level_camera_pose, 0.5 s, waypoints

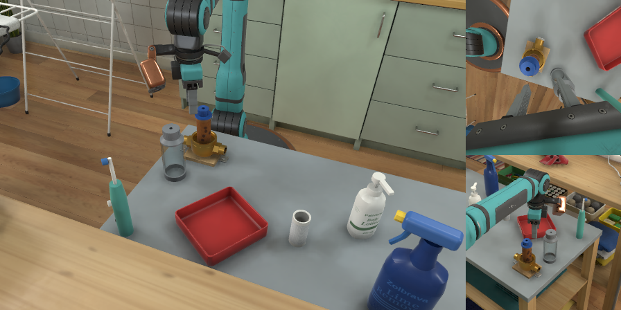R -93 517 849, 0 100 0, 20 0 -98, 53. Camera 713, 2 63 78, 100 -2 0
R477629462500600500520500402053

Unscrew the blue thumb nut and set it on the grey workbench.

R483630470500600500453500412053
